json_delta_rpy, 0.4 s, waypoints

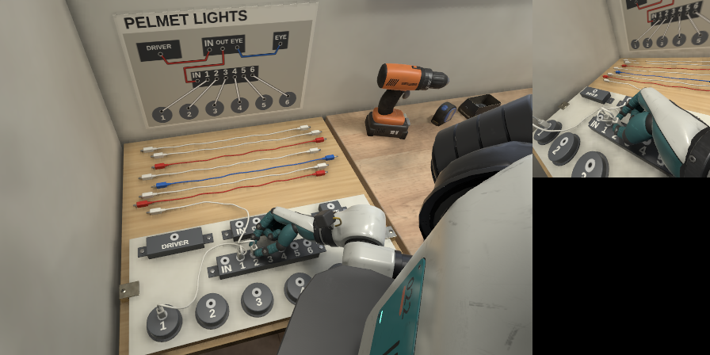R 266 -220 67, 49 58 -65, 78 -63 2, 1, tips 15 34 124, 17 57 125, 7 44 66, -10 42 59, -22 41 53. Base. Camera 131 105 677, 24 -62 -74, -91 -40 4

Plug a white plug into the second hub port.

{"arm": {"position": {"x": -1.1, "y": -0.1, "z": -2.1}, "rotation": {"roll": 0.0, "pitch": 0.1, "yaw": 0.0}, "grip": 0.00, "thumb": {"thumb_x": 2.0, "thumb_y": 20.6, "thumb_z": -8.3}, "index": {"index_x": 2.5, "index_y": -20.0, "index_z": -8.6}, "middle": {"middle_x": 0.0, "middle_y": 1.0, "middle_z": -2.6}, "ring": {"ring_x": 0.1, "ring_y": 1.6, "ring_z": -2.7}, "little": {"little_x": 0.1, "little_y": 0.7, "little_z": -0.8}}, "base": {"forward": 0.0, "left": -0.1, "turn_left": 0.0}}
